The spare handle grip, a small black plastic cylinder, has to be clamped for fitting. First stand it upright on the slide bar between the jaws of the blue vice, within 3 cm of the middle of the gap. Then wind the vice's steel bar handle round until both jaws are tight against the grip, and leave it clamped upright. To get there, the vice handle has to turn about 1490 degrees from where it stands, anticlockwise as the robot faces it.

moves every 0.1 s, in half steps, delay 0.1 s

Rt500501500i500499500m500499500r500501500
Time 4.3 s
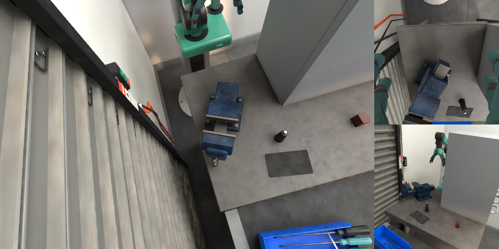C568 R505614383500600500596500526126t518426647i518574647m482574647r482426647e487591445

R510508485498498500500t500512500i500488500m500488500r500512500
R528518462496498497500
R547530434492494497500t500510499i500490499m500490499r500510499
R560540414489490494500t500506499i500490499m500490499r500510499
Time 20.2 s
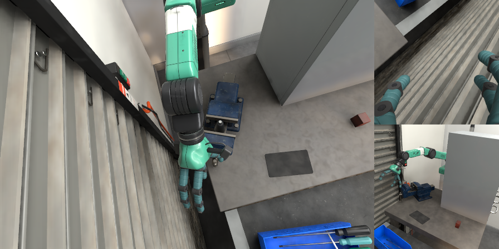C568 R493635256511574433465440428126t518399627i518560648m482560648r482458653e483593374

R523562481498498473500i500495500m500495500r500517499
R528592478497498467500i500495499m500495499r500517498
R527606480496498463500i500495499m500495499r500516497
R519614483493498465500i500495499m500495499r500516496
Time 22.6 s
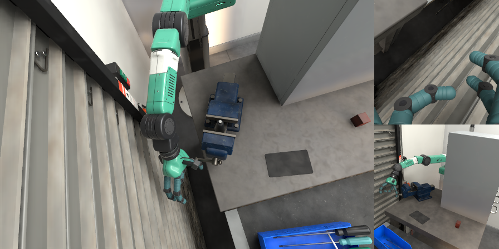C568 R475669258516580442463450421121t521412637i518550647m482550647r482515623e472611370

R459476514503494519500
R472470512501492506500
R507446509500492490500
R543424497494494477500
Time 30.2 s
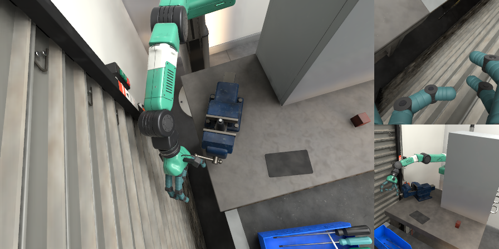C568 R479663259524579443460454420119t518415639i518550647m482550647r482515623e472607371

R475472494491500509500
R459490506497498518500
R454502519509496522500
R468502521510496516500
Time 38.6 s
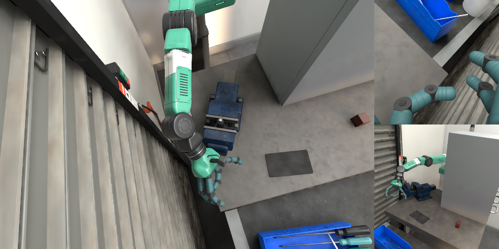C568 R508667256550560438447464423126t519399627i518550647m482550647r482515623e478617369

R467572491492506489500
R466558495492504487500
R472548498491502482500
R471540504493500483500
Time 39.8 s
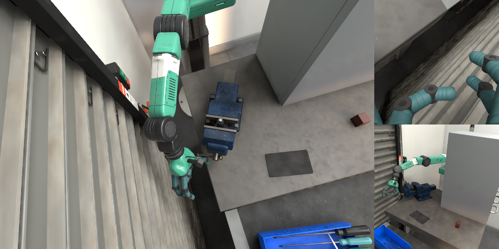C568 R480674262524583449462460417119t519415639i518550647m482550647r482515623e471613370

R503426517499492496500
R514430512497494491500
R498450502492498499500
R473474494490500511500
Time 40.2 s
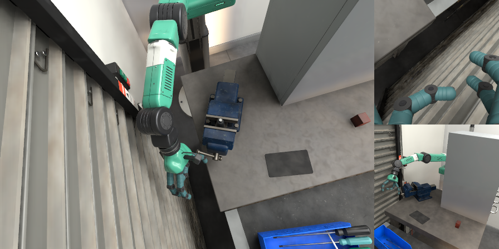C568 R480662261525580445462456419122t518411636i518550647m482550647r482515623e471605371

R457492505499498518500
R454502519509496522500
R471502520510496516500
hold
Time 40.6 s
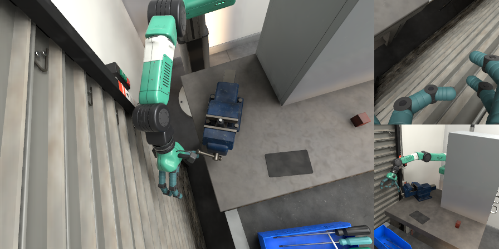C568 R472661263515583447468453418126t518399627i518550647m482550647r482515623e471604371

hold
hold
R510486498497500493500
R523472494496500485500
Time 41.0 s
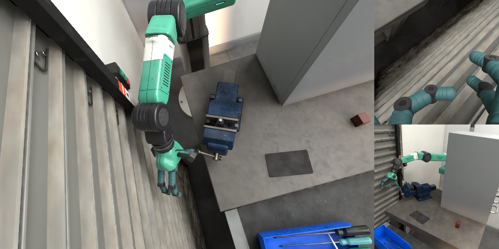C568 R472662263515584447468454417126t518399627i518550647m482550647r482515623e471604371

R527470494497500483500
R527482494497500483500
R523486495
hold
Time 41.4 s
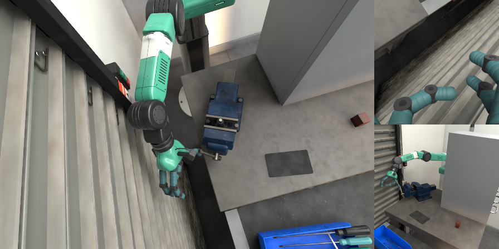C568 R477656262525580445465455418126t517399627i518550647m482550647r482515623e470603372

R510500498500504498500
hold
hold
R514496498501504494500
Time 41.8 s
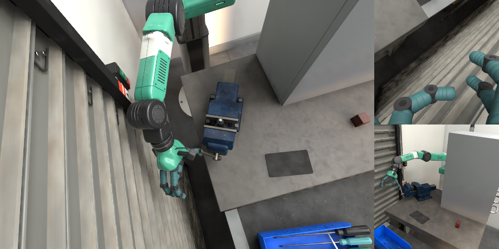C568 R477656262526579445465454418126t517399627i518550647m482550647r482515623e470603372

R521492497499504492500
R523490495500506490500
R523490495499506492500
R519496497
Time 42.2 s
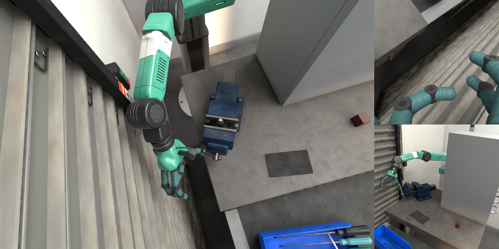C568 R479654262530577444463456418126t516399627i518550647m482550647r482515623e470603372

R514498498501506496500
hold
R512500498
R512500498
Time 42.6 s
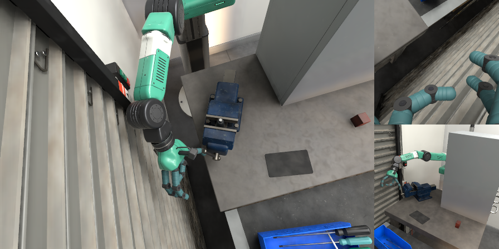C568 R480654262531577444462456419126t516399627i518550647m482550647r482515623e470603372

R521498495499504494500
R529496494500504488500
R531498493500506486500
R531498493498506486500
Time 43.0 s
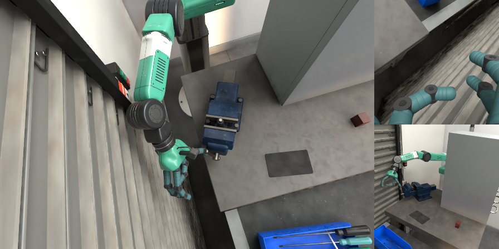C568 R482653261536575444461458418126t516399627i518550647m482550647r482515623e469605371

R527498494
R525498494
R523498495503510496500
R521498495
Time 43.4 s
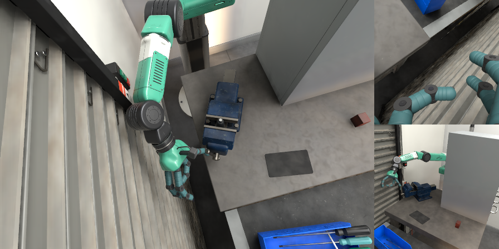C568 R484653261539573444461458418126t514399627i518550647m482550647r482515623e469605371

hold
hold
R504500499503512507500t503519516i500517501m500517501r500475521
R490502500504512515500t503534522i500526499m500526499r500417526
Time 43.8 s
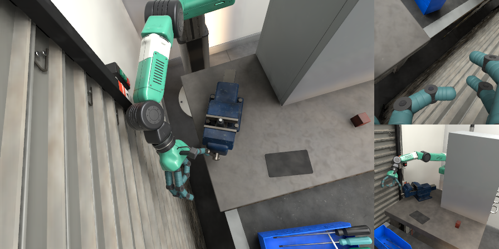C568 R483654261537574444461457418126t515400630i518554648m482554648r482510629e469604372

R478492501503512521500t504538522r500421519
R467482505503510523500t503517508r500439500
R470446508501508520500t501496499r500474494
R486416512499506520500t500490496
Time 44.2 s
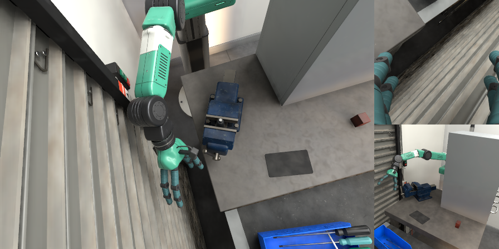C568 R477649262523579443464453420126t519432649i518575646m482575646r482429648e471597373

R508392515499504520500t499492496
R519384521499502520500t500497498
R524388526499502518500
R526398528500502516500
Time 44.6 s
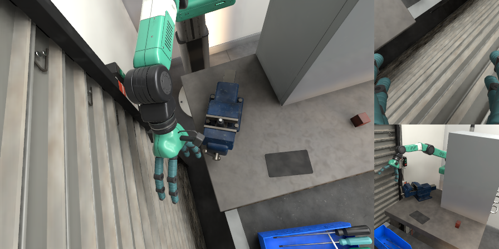C568 R480625266510580442469447421126t519424646i518575646m482575646r482425646e477582378

R525420524500502512500
R518446517
R509476509500500502500
hold
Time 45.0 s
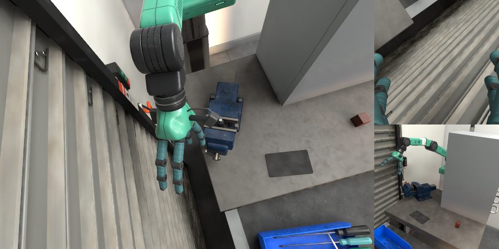C568 R483613270505581441472445422126t519424646i518575646m482575646r482425646e480575381

hold
hold
hold
hold
